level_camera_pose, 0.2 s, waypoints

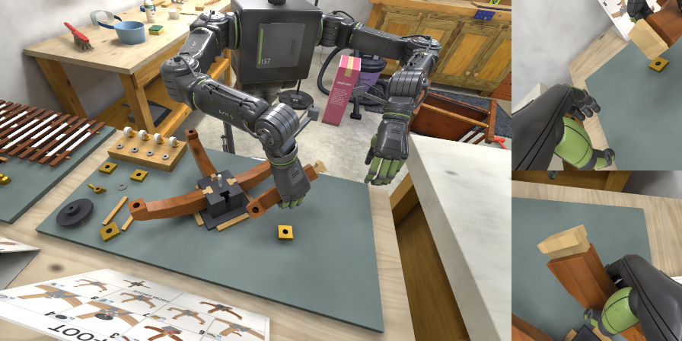R 109 469 399, -15 88 46, 67 43 -61, 28, tips 14 25 124, 19 68 125, 4 67 125, -12 66 122, -28 66 109. L 339 442 450, 1 100 0, 26 0 97, 59, tips 15 -10 124, 21 -83 125, 4 -84 125, -12 -84 122, -27 -83 111. Base. Camera 1385, 5 72 69, 100 -7 0
R527617350485588546567543439028t500500500i500500500m500500500r500500500l500500500 L585610362501600500526500597059t500500500i500500500m500500500r500500500l500500500 B500500500

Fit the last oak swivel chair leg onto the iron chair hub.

R521618347483593531585530456012t504554468i501470487m500483492r501491497l500496499 L585611362501600499526500597060t500499500l499497499 B500500501
